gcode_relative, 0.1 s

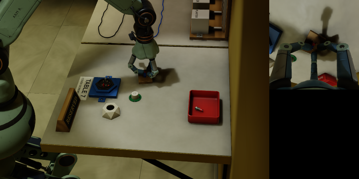R 474 -15 22, 0 0 -100, 98 -18 0, 18, tips 0 -17 133, 14 9 132, -15 8 132. Base. Camera 216 -1273 1037, 13 75 -65, 98 -21 -6

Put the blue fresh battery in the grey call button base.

G91 G1 X0.1 Y-0.2 Z-2.1 A0.0 B0.0 C0.0 S18.3
